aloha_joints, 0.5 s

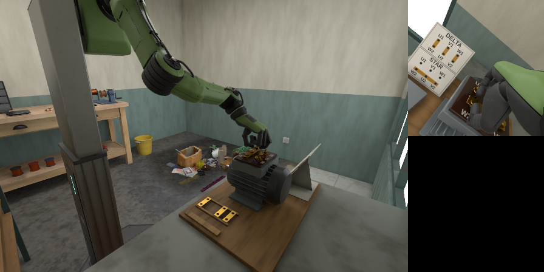R joints -15 45 91 -76 94, 333 -545 192, -1 -10 -99, 13 -99 10, 8, tips 17 31 106, 18 63 108, 7 44 71, -10 40 63. Torso joints 944. Base. Camera -271 -861 469, 68 66 -32, 70 -72 -1
[-0.263, 0.777, 1.596, -1.333, 1.648, 0.08, 0.017, 0.031, 0.106, 0.018, 0.063, 0.108, 0.007, 0.044, 0.071, -0.010, 0.040, 0.063, 0.944, 0.000, 0.000, 0.000]

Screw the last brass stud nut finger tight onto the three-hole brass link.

[-0.428, 0.883, 1.633, -0.931, 1.100, 0.02, 0.017, 0.034, 0.105, 0.018, 0.057, 0.106, 0.007, 0.044, 0.073, -0.010, 0.041, 0.065, 0.943, 0.000, 0.000, 0.000]
